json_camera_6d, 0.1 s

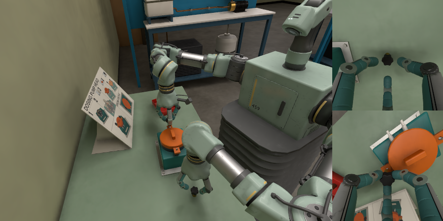R 13 40 799, 7 80 60, -79 41 -45, 22, tips 0 -20 146, 16 9 146, -17 9 146. L 102 259 637, 7 80 60, 64 43 -64, 44, tips 0 30 147, 26 -15 147, -26 -15 147. Base. Camera 669, -7 -79 -60
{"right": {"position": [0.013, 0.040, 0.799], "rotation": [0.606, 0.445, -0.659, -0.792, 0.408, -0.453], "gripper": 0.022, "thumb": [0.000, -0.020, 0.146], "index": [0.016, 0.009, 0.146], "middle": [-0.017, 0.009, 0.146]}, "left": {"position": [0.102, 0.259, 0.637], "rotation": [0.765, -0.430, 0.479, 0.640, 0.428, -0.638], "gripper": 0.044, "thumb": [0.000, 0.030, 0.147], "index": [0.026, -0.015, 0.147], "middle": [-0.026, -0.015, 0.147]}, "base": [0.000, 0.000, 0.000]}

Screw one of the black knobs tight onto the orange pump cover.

{"right": {"position": [0.013, 0.043, 0.802], "rotation": [0.606, 0.446, -0.659, -0.792, 0.409, -0.453], "gripper": 0.008, "thumb": [0.000, -0.010, 0.142], "index": [0.005, 0.003, 0.141], "middle": [-0.004, 0.001, 0.140]}, "left": {"position": [0.102, 0.259, 0.637], "rotation": [0.765, -0.430, 0.479, 0.640, 0.428, -0.638], "gripper": 0.044, "thumb": [0.000, 0.030, 0.147], "index": [0.026, -0.015, 0.147], "middle": [-0.026, -0.015, 0.147]}, "base": [0.000, 0.000, 0.000]}
